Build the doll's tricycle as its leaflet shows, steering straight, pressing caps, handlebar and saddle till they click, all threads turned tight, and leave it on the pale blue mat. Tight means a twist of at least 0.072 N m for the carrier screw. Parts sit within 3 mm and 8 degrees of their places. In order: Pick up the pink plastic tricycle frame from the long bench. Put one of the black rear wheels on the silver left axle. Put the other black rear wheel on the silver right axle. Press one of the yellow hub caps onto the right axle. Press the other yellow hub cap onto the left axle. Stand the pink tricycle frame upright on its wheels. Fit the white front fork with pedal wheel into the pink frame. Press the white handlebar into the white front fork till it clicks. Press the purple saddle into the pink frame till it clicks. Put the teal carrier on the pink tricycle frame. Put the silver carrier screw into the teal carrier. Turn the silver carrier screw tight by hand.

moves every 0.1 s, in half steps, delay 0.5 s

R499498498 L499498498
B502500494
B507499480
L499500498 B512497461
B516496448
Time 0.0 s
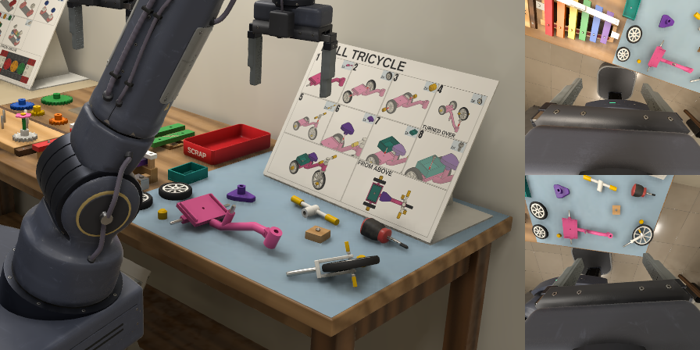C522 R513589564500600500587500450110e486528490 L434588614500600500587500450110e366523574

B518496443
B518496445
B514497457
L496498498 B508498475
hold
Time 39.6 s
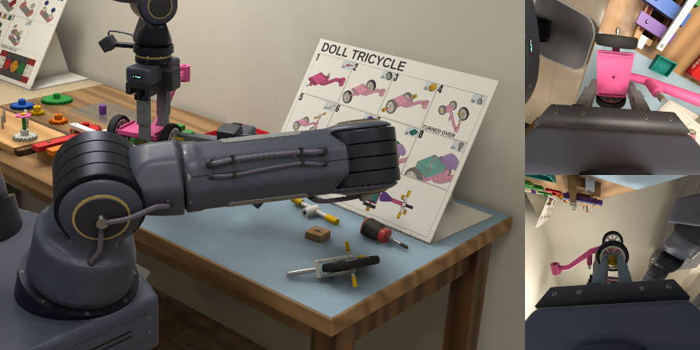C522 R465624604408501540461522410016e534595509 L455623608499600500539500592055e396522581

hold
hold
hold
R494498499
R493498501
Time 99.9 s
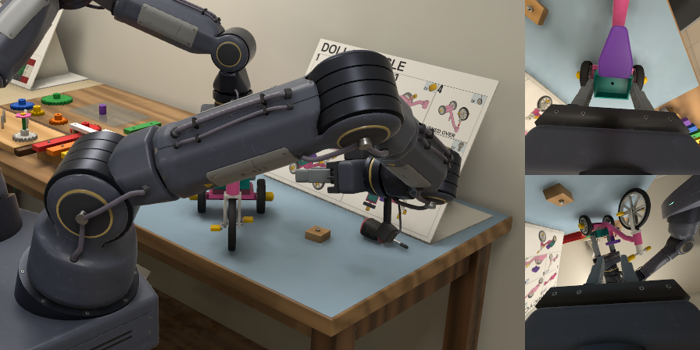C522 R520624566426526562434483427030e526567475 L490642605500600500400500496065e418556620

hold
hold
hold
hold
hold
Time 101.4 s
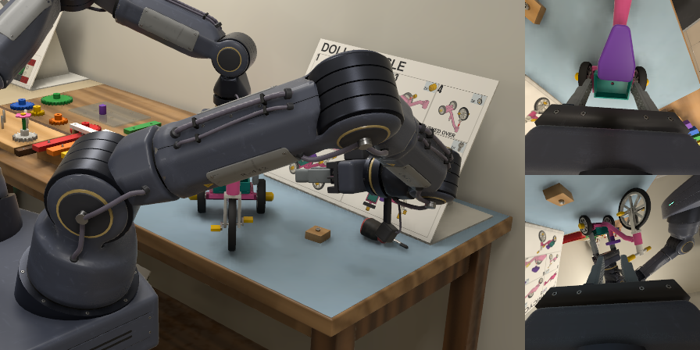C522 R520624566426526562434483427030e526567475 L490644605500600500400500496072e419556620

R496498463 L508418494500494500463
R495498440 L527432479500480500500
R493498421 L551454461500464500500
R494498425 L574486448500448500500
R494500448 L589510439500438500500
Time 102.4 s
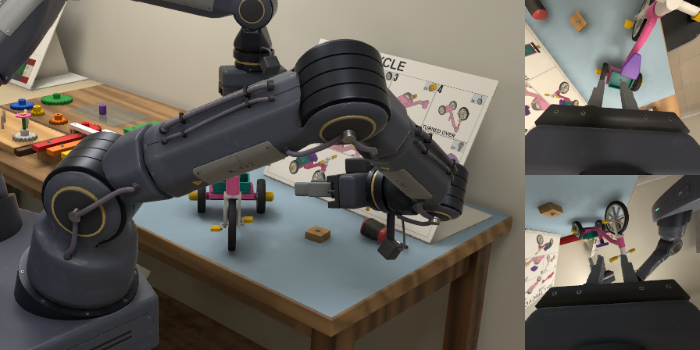C522 R520624549426526562433483428030e521561465 L504623596500600499406499465020e430553606

L532574477499476498500
L518556488499486498500
L505536496
L498516501502500499500
L496506501
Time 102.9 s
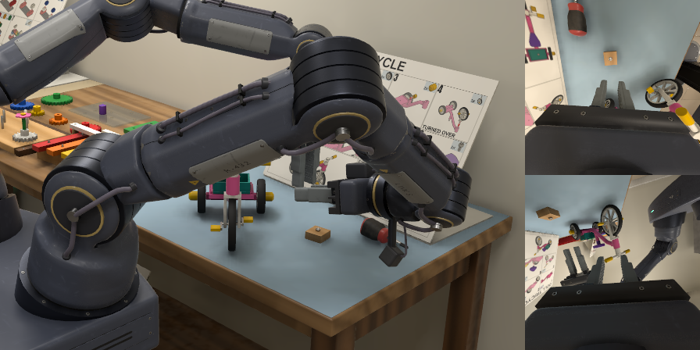C522 R519624547426526562433483427030e520561464 L525639582500600500434500425020e449568592

hold
hold
L497506500
L498514501
L498518501
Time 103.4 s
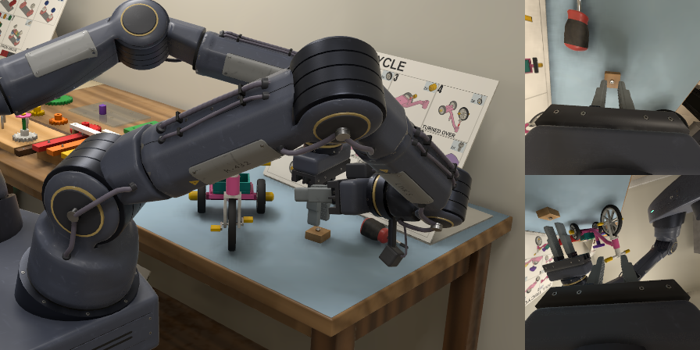C522 R519624547426526562433483427030e520561464 L528651580500600500441500419020e452574590

L498514501
L497508500
L497502500
hold
L497498500500500500480
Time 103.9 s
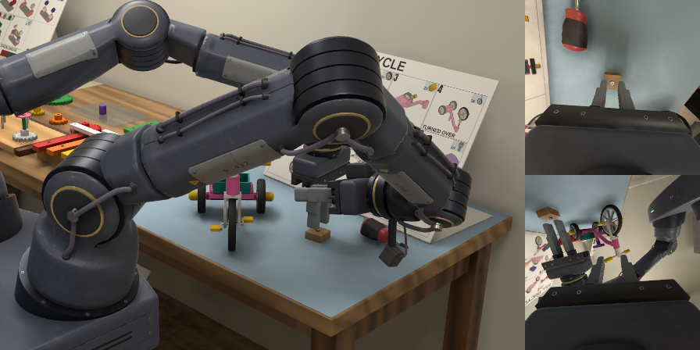C522 R519624547426526562433483427030e520561464 L528653580500600500440500420020e453575590

hold
hold
hold
hold
hold
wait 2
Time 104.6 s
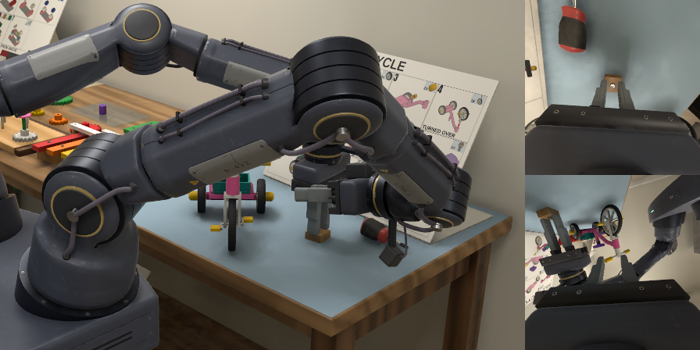C522 R519624547426526562434483427030e520561464 L528654580500600500441500420018e453576590

L497486500
L497470500499498498500
L496448501499490498500
R496498501500500497500 L489436506500478500500
R493496503502498490500 L479438512500454500500
R488492504504496479500 L471450518500430500500
R479488509506492462500 L465458523500412500500e473458517
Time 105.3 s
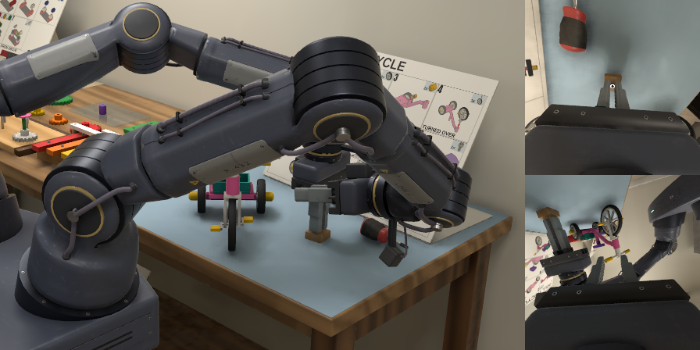C522 R519624547426526562434483427030e520561464 L528652580500600500441500419008e452574590

R473484514509490447500 L460464524500402500500
R469480519510488436500e443430499 L459466525500398500500
R469478519512488432500 L460468524500396500500
R472476520512486429500 L460466524500396500500
R472476520512486429500 L459466525500396500500
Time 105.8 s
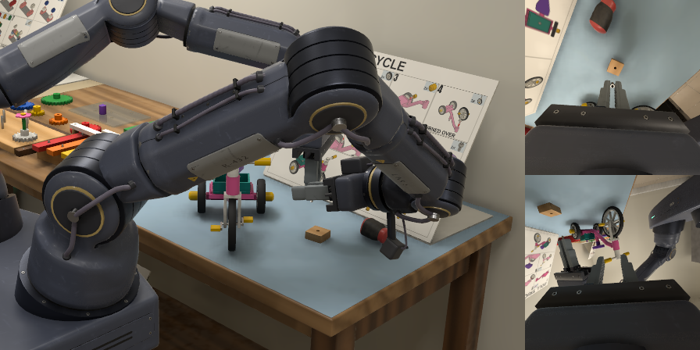C522 R517623548429536560434496425030e517556465 L523638583500600500487500401008e446563593

R472474523512486429500 L459468525500396500500
R472472523513488430500 L460472524500396500500
R475474523513488433500 L460478524500398500500e470470498
R476478524511488437500 L460482527500398500500
R480490526507490448500 L460486527500396500500
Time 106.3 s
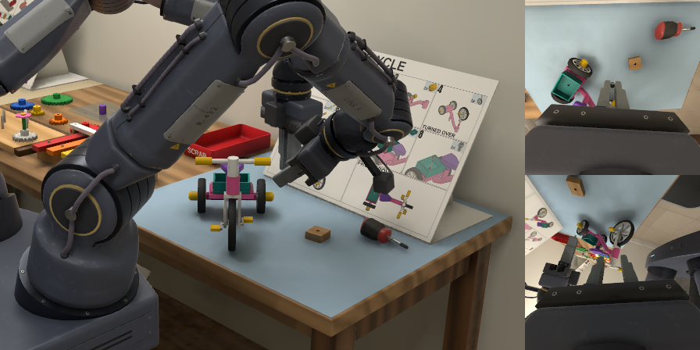C522 R510617553455567559456540420030e497535466 L513629590500600501573500432008e437550594

R484502525504492463500 L460488524500396500500
R491512520503496482500 L462492523500396500500
R495512517502498493500 L460494524500396500500
R498508510 L460496524500398500500
R498500504502500499500 L462500523500402500500
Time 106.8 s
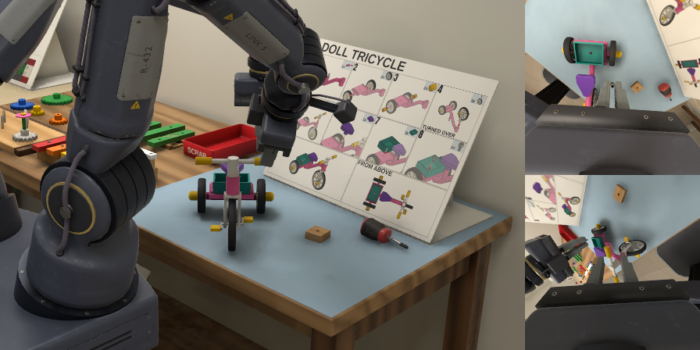C522 R504612560492577563496563422030e467521475 L503624597500600500598500521008e428541592

R497498500 L468518518500420500500
L476538514500440500500
L486556508501466502500e513512507
L494564502503486500500
L496558501
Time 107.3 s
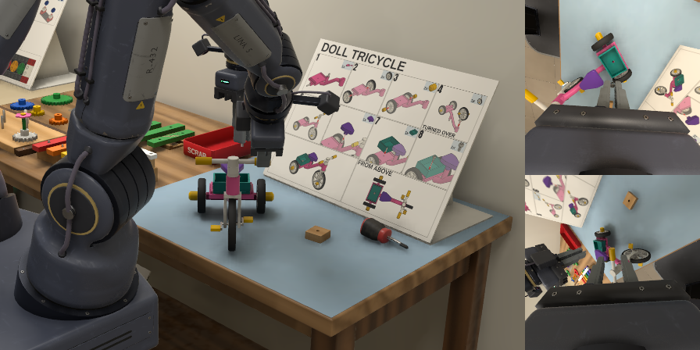C522 R503615564497577564503564423030e472522473 L493623603500600500540500592008e422535588

L497544500
L497530500
L499520498
L499508498499500498500
hold
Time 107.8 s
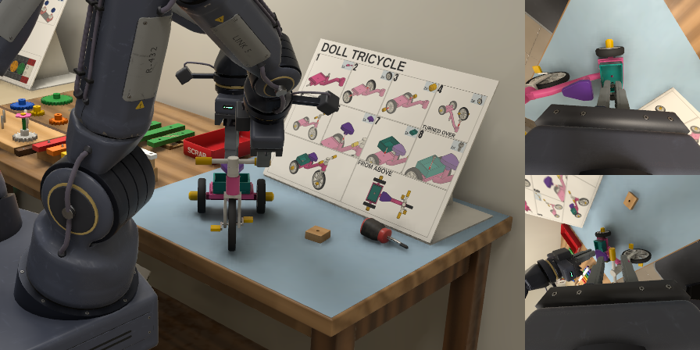C522 R503615564497577564503564423030e472522473 L490637606499600501511500599008e425537588

L497498500
hold
R497502500
R499516511
R499530524500498500500
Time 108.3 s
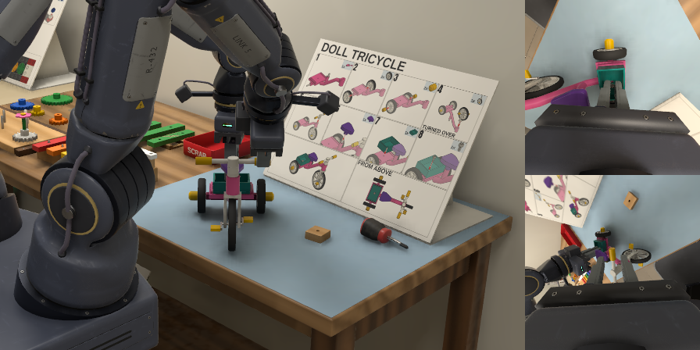C522 R503615564497577564503564423030e472522473 L490642605500600500511500599008e427539589

R500528526
R496522521
R495510509
hold
hold
R497498500500500500470
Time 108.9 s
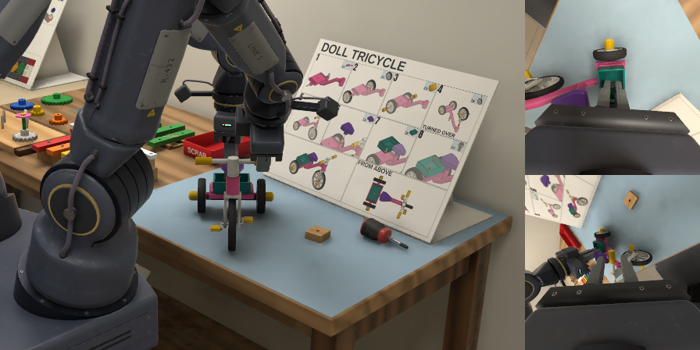C522 R504619567497577564504564423030e486527471 L490642605500600500511500599008e427539589

hold
hold
hold
hold
hold
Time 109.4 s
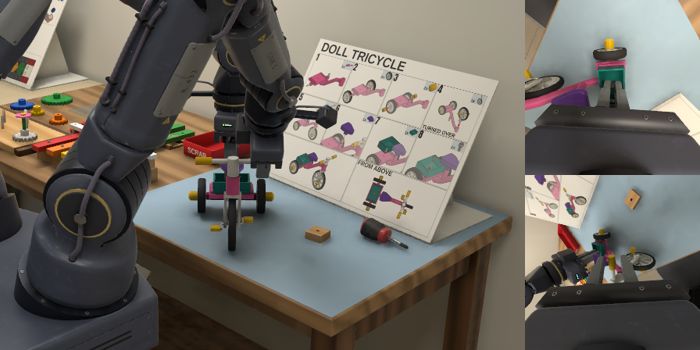C522 R503621569497577564504564423030e488528472 L490642605500600500512500599008e427539589

hold
hold
R499498498500502500500
hold
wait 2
L499502498
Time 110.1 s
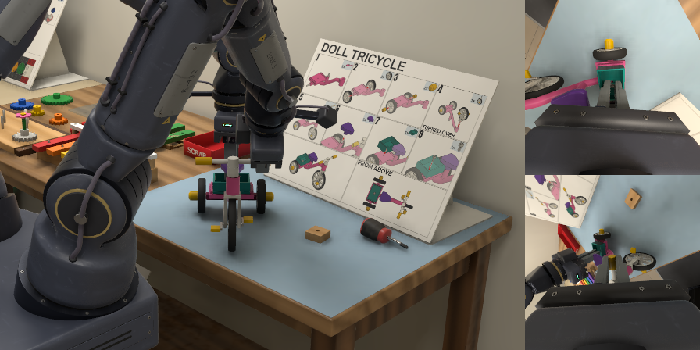C522 R503621569497577564504564423012e488528472 L490642605500600500512500599008e427539589

L500504497
L500504497
L500504500
L498506501
L497508500
L497510500
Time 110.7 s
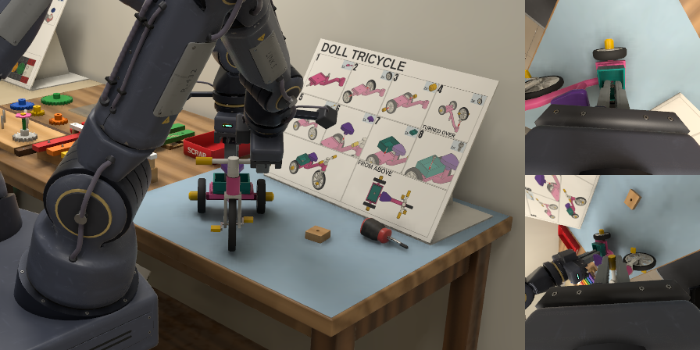C522 R503621569497577564503564423012e488528472 L490642605500600500511500599008e428539589

L497508500
L497506500
L497498500
hold
hold
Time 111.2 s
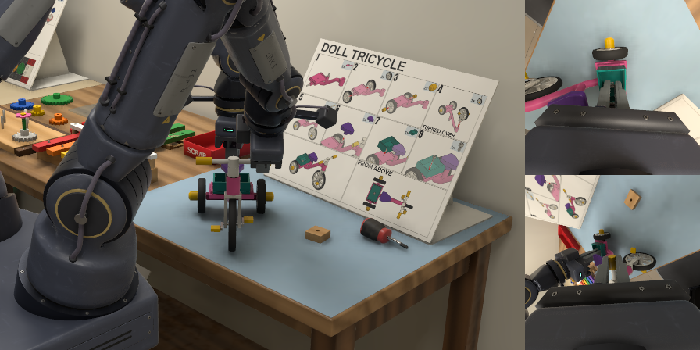C522 R503621569497577564503564423012e488528472 L490644605500600500512500599008e429540589

hold
hold
hold
L497498500500544500500
L497498500500588500500
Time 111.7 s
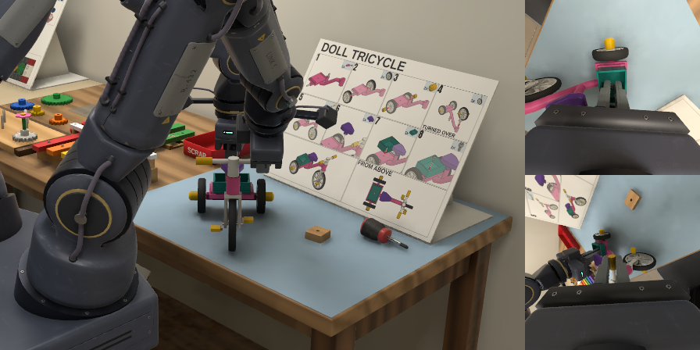C522 R503621569497577564503564423012e488528472 L490645605500600500511500599008e429540589

L497498500498606501500
L497500500498602501500
L497500500498604501500
L497498500497606500500
L498498501499606498500e487516538
L500498500500604500500
L497500500500604500500
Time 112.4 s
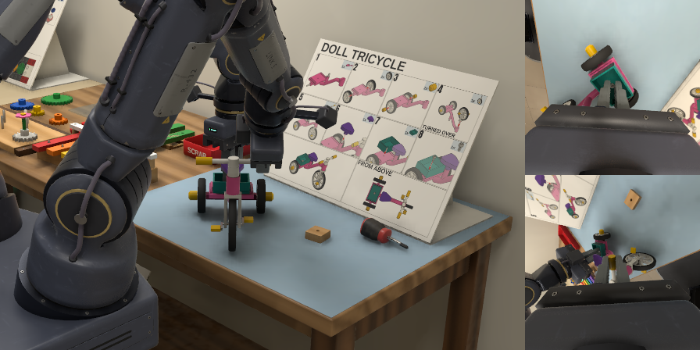C522 R503621569497577564503564423012e488528472 L490645605499600500573500569008e427542595

L499500498500606500500
L497498500500602500500
L497498500498604501500
L497500500498608501500e491520533
L497500500500604500500
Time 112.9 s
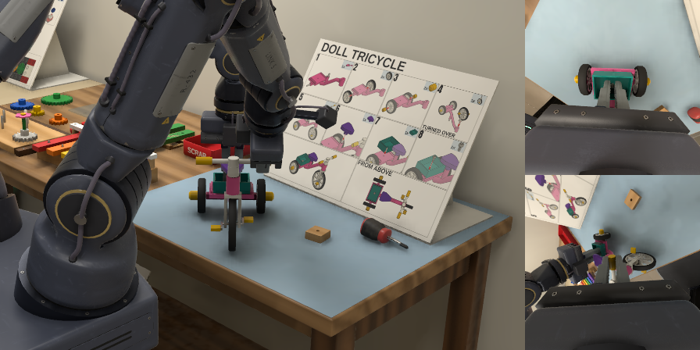C522 R503621569497577564503564423012e488528472 L490645605499600500597501478008e424545604

L497500500500602500500
L499498498500604500500
L497498500500606500500
L497500500500608500500e493526529
L499500498498604501500
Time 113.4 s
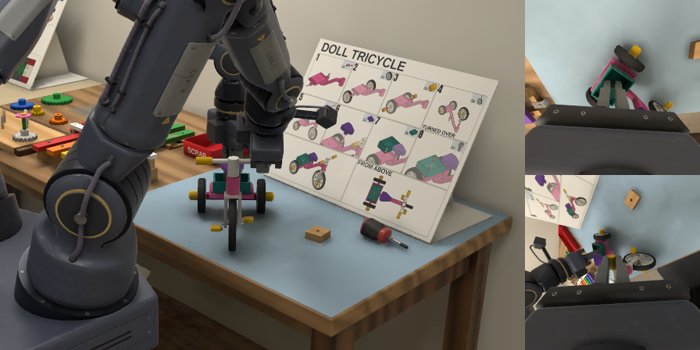C522 R503621569497577564503564423012e488528472 L490645605499600500537501407008e422549611

L500498500498604501500
L500498500500604500500
L497500500499604498500
L496500498499604498500
L497498500500606500500e496526521
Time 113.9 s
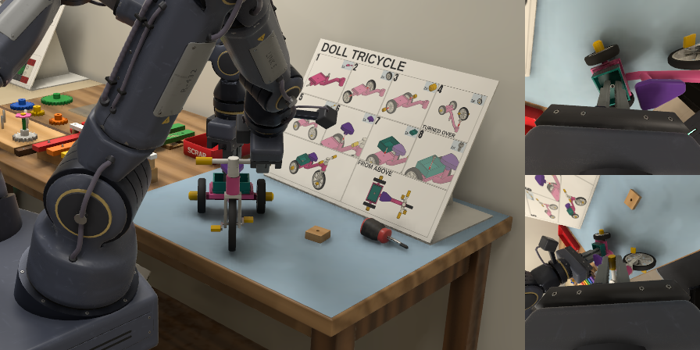C522 R503621569497577564503564423012e488528472 L490645605499600501443500418008e420555618

L499498498500606500500
L497500500500606500500
L497498500500604500500
L497498500500604500500e498528517
L499500498500606500500
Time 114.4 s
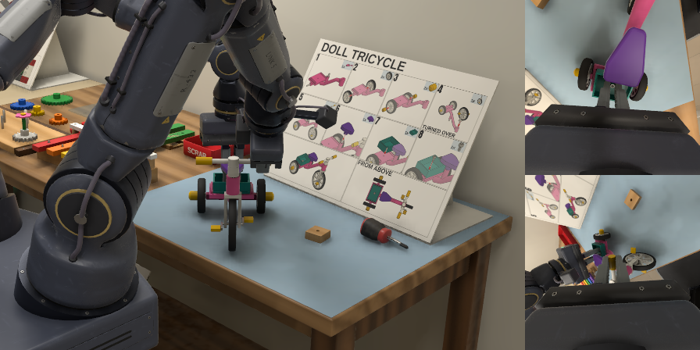C522 R503621569497577564503564423012e488528472 L490645605500600500400500499008e418560623

L499500498498596501500
L497498500498562501500
L497498500500522500500
hold
hold
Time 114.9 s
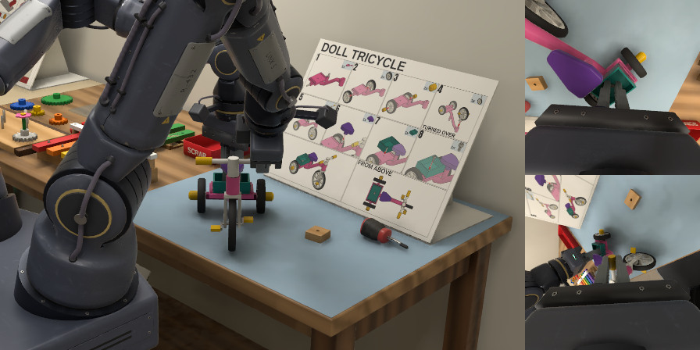C522 R503621569497577564503564423012e488528472 L490645605500600500443500582008e418566627

hold
L500498500500500500510
L500498500500500500504
hold
hold
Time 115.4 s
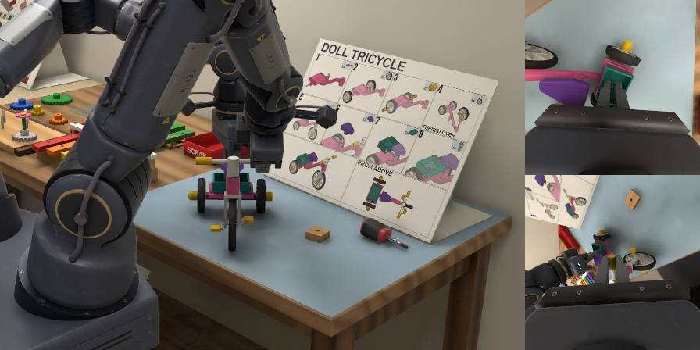C522 R503621569497577564503564423012e488528472 L490645605500600500468500595008e418568628

hold
hold
L497500500500482500500
L497500500502440499500
L499498498502408499500e501484492
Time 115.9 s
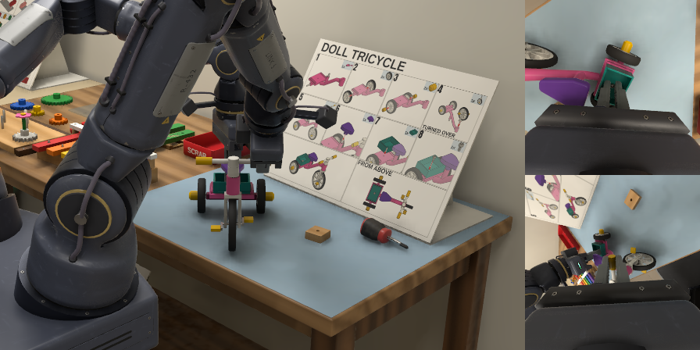C522 R503621569497577564503564423012e488528472 L490645605499600500468500595012e418568628

L499498498500398500500
L497500500500396500500
L497498500500392500500
L499498498500394500500e503480485
L497498500500396500500
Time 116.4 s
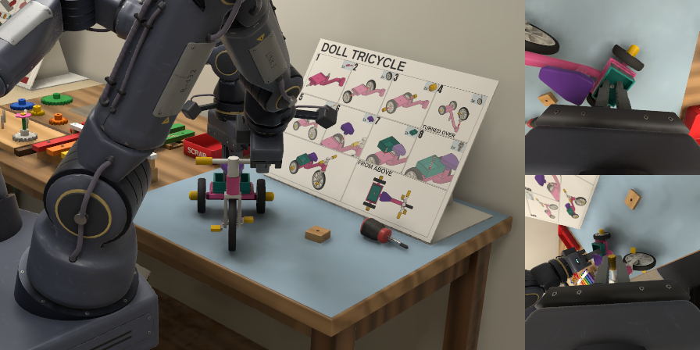C522 R503621569497577564503564423012e488528472 L490645605500600500435500576012e418566626

L497498500502396499500
L497498500502394499500e505482483
L499500498500396500500
L498498501500394500500
L499498498500394500500
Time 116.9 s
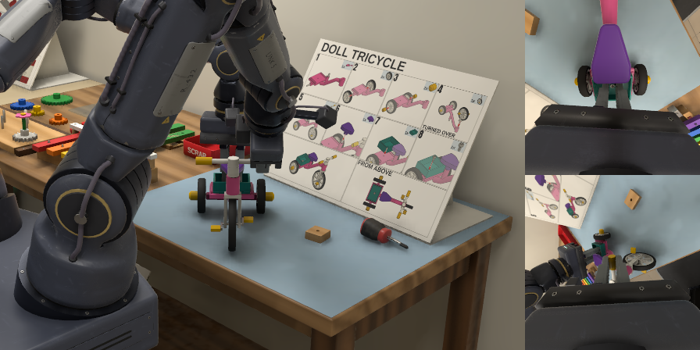C522 R503621569497577564503564423012e488528472 L490645605500600500401500489012e419560622

L499498498500394500500
L497498500500396500500
L497498500500396500500e508484481
L497500500500396500500
L499500498500396500500
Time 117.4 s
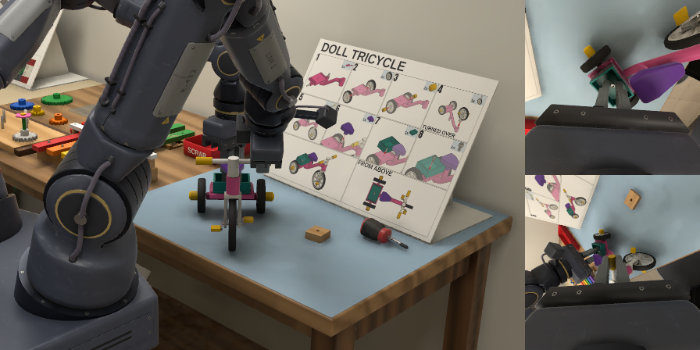C522 R503621569497577564503564423012e487528472 L490645605500600500454500411012e420554617

L499498498500396500500
L499498498500396500500e508486478
L497498500500394500500
L497500500500394500500
L497498500503394500500
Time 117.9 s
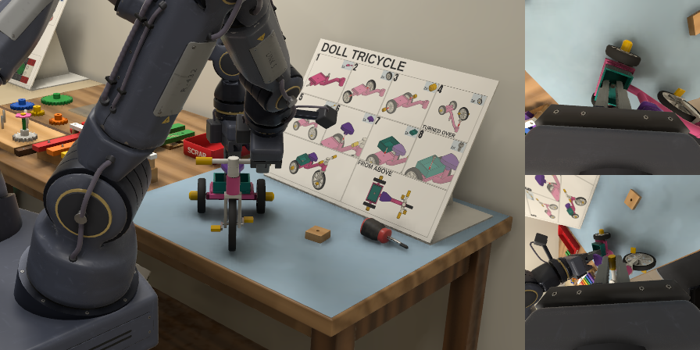C522 R503621569497577564503564423012e488528472 L490645605499600500547500412012e422549610

L497498500503396500500
L499498498500394500500e508490475
L497500500500394500500
L498500501502396499500
L499498498502396499500
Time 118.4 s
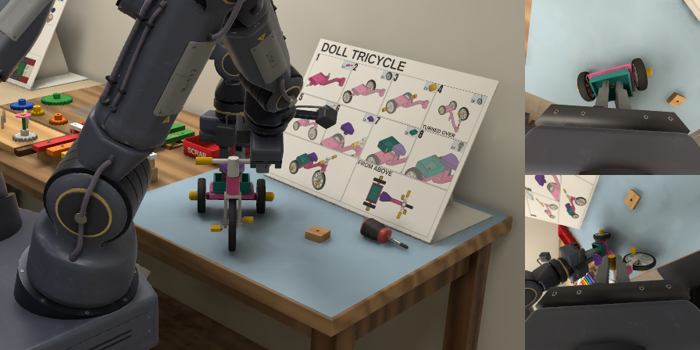C522 R503621569497577564503564423012e488528472 L490645605499600500599501489012e424545603

L497498500500396500500
L497498500500394500500
L498498501502416499500e508496478
L499498498502454499500
L497500500500488500500
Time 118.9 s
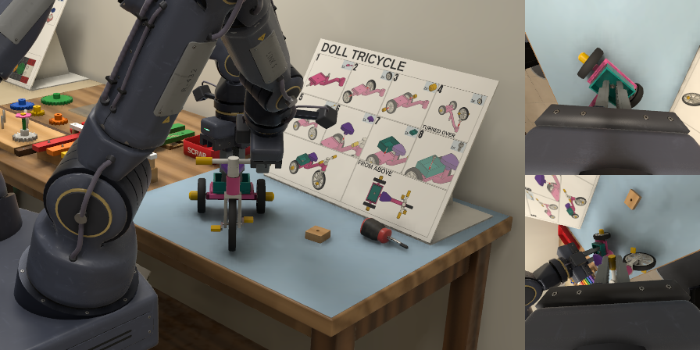C522 R503621569497577564503564423012e488528472 L490645605500600500565500576012e427542595

hold
L497498500500500500488
hold
hold
hold
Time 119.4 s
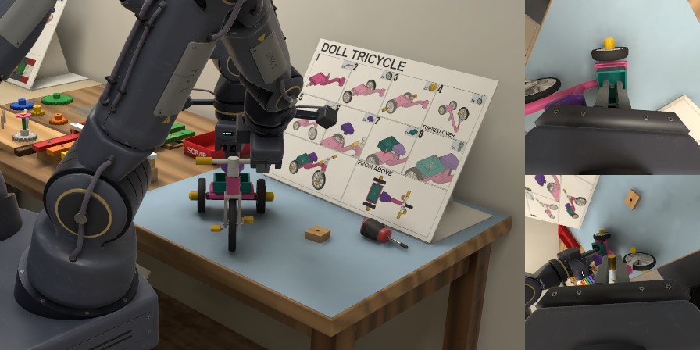C522 R503621569497577564503564423012e488528472 L490645605500600500511500599012e429540590

hold
hold
L497500500500520500500
L497500500500562500500
L497500500500596500500
L497500500500604500500
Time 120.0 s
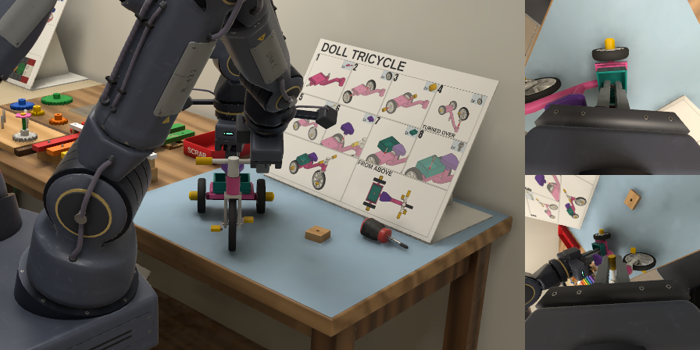C522 R503621569497577564503564423012e488528472 L490645605500600500511500599008e429540590

L497500500498604501500
L497500500498606501500
L497500500497608500500e489516540
L497500500499608498500
L498500501500608500500
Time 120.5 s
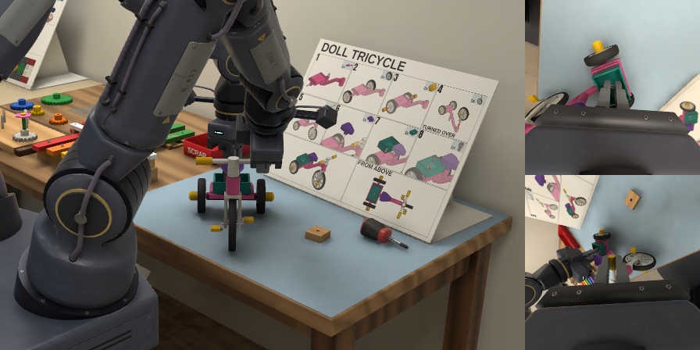C522 R503621569497577564503564423012e488528472 L490645605500600500557500582008e427541594

L497500500500608500500
L497500500500604500500
L497500500500608500500e491522533
L497500500498606501500
L497500500498606501500
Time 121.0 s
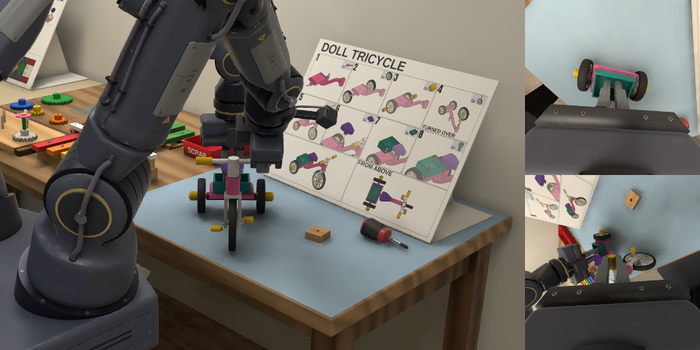C522 R503621569497577564503564423012e488528472 L490645605500600500600500497008e424545603

L497500500500606500500
L499500498500608500500
L497500500500606500500
L497500500500606500500e494524528
L497500500500608500500
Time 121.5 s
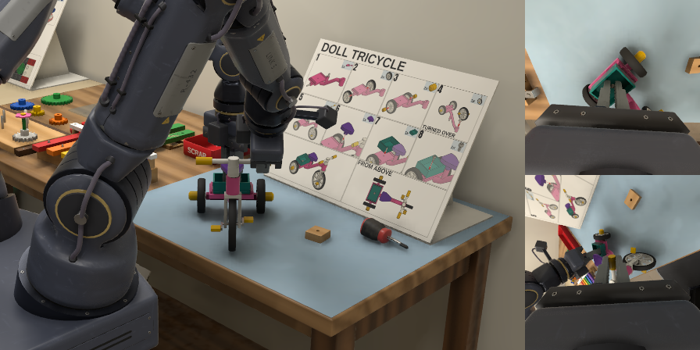C522 R503621569497577564503564423012e488528472 L490645605499600500553500415008e422550611

L498500501500606500500
L499500498500606500500
L499500498498608501500
L497500500498606501500e496528524
L498500501500608500500
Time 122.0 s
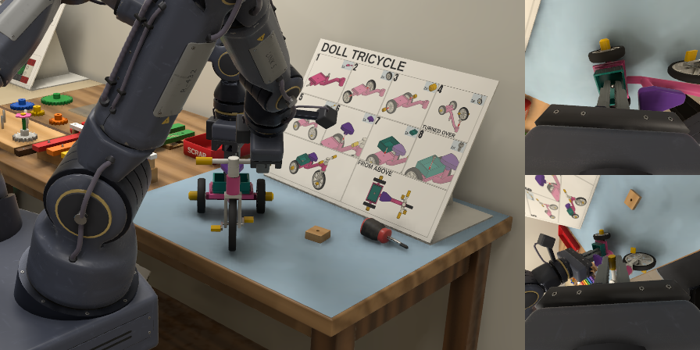C522 R503621569497577564503564423012e488528472 L490645605499600500457500410008e420555618

L498500501499606498500
L499500498499606498500
L499500498500608500500e498528517
L499500498500606500500
L498500501500604500500
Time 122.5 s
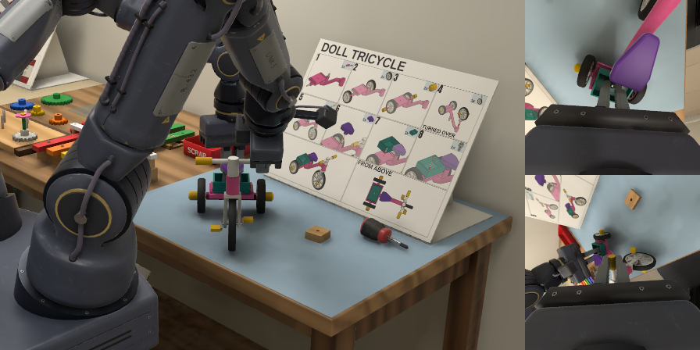C522 R503621569497577564503564423012e488528472 L490645605499600500401499486008e419561623

L497500500500606500500
L497500500500586500500
L499500498500548500500
hold
hold
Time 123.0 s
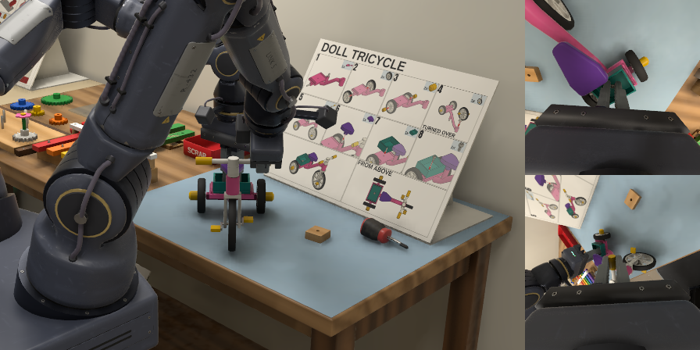C522 R503621569497577564503564423012e488528472 L490645605500600500434500575008e418567627

L497500500500500500510
L497500500500500500504
hold
hold
hold
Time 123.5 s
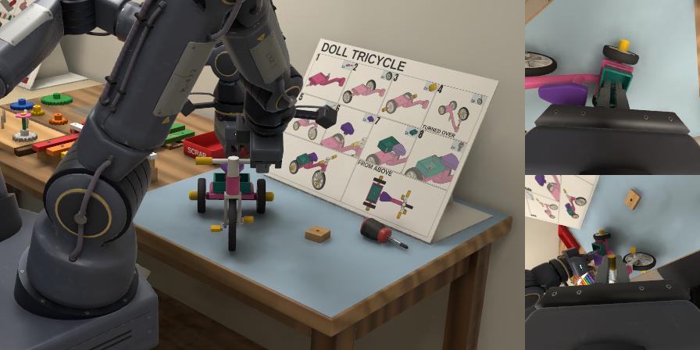C522 R503621569497577564503564423012e488528472 L490645605500600500477500597008e418568628

hold
L499498498500494500500e500506503
L499498498500460500500
L498498501500420500500
L498498501502400499500
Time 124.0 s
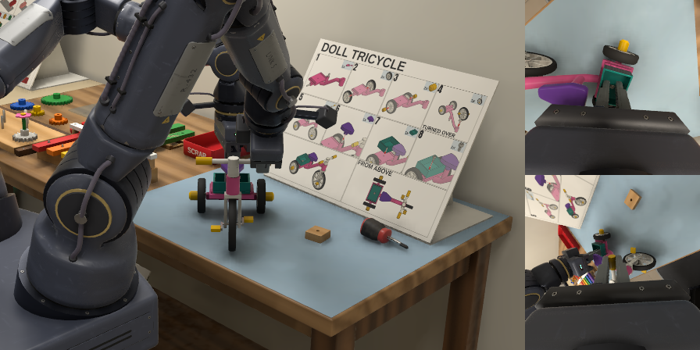C522 R503621569497577564503564423012e488528472 L490646605500600500477500597012e418568628

L499498498502396499500e501482489
L499498498500396500500
L497498500500394500500
L497498500502394499500
L499498498502394499500e504482486
